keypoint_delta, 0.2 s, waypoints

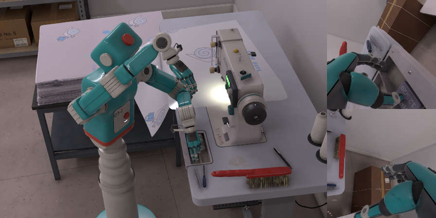R 18 955 1331, 0 100 0, 77 0 -63, 63, tips 10 -8 81, 14 69 82, 3 70 83, -8 70 80, -19 69 68. L 44 1344 1420, 18 98 -11, -8 13 99, 45, tips 11 -4 83, 15 -59 83, 4 -59 82, -7 -26 44, -14 -26 40. Camera 2114, -3 62 79, 100 6 0

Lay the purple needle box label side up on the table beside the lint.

R499499501 L500500504497496524500506514t500501500i501499499m500500500r500500500l500500500
